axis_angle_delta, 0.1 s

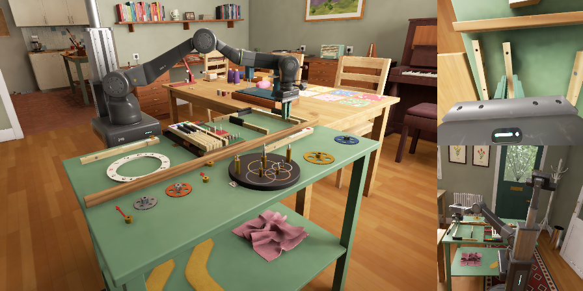R 554 564 36, 0 0 -100, 2 -100 0, 12. Base. Camera 1339 -357 410, -75 52 -39, 59 81 -4

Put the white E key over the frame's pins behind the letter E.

position: 0.0 -0.6 3.5; rotation: -0.51 0.86 -0.06 0.1; gripper: 0.0
base: 0.0 0.0 0.0
